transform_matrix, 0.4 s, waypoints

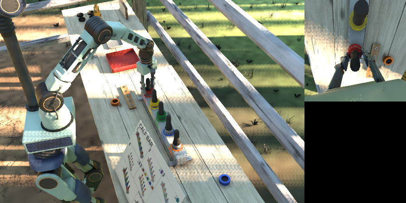R 501 263 101, 0 0 -100, -88 -47 0, 47. Base. Camera 309 -1188 1268, 11 75 -65, 98 -19 -5
matrix: 0.474 -0.881 -0.005 0.501 -0.881 -0.474 0.004 0.263 -0.006 0.002 -1.000 0.101; gripper: 0.047
base: 0.000 0.000 0.000

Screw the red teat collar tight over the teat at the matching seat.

matrix: -0.406 -0.914 -0.008 0.499 -0.914 0.406 -0.003 0.259 0.006 0.006 -1.000 0.101; gripper: 0.041
